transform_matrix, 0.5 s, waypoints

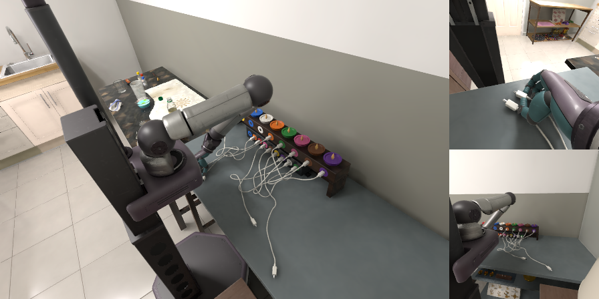R 185 116 -2, -29 -41 -87, -82 58 0, 1, tips 17 35 106, 18 58 108, 7 44 65, -9 40 58, -21 40 53. Base. Camera -40 -634 801, 35 67 -65, 82 -55 -13
matrix: -0.502 -0.816 -0.286 0.185 -0.707 0.578 -0.408 0.116 0.498 -0.003 -0.867 -0.002; gripper: 0.001; thumb: 0.017 0.035 0.106; index: 0.018 0.058 0.108; middle: 0.007 0.044 0.065; ring: -0.009 0.040 0.058; little: -0.021 0.040 0.053
base: 0.000 0.000 0.000

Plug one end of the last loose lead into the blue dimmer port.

matrix: -0.450 -0.855 -0.257 0.191 -0.741 0.518 -0.428 0.128 0.499 -0.002 -0.867 0.024; gripper: 0.000; thumb: 0.021 0.059 0.089; index: 0.024 0.034 0.090; middle: 0.007 0.044 0.063; ring: -0.010 0.042 0.056; little: -0.021 0.041 0.051
